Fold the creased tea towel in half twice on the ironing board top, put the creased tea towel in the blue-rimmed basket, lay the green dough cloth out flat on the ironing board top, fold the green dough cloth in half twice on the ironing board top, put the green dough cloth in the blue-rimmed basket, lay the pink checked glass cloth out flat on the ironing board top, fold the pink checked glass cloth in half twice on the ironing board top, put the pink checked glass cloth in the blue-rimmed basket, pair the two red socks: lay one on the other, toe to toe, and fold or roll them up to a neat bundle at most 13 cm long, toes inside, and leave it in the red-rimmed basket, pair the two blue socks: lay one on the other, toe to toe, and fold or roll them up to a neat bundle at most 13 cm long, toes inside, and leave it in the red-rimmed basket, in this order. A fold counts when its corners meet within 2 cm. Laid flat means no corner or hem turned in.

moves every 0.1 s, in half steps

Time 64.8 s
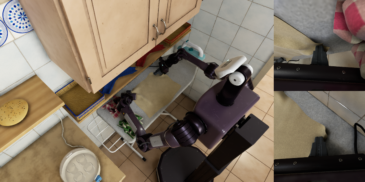C554 R531812521433574491487499599000e626749471 L480812468503574568400500504000e510767352

R510506515 L488504490
R508504516 L487504491
R508504516 L487504491498500501500
R508504516 L485504492
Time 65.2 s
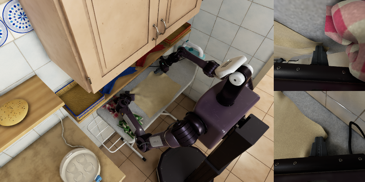C554 R533812525433574491486500599000e623745473 L477812467503574568400500505000e509767352

R508504516 L485502492
R505504515 L487502491
R506504517 L487502491
R508504516 L487502491
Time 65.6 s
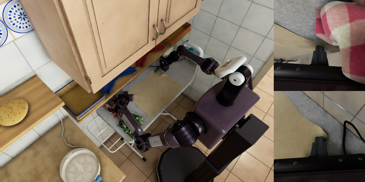C554 R533812528433574491486500599000e618740474 L474812466503574567400500505000e508766352

R508504516 L487502491
R510502511 L487502491
R509502504501502497500 L485502492
L489502492
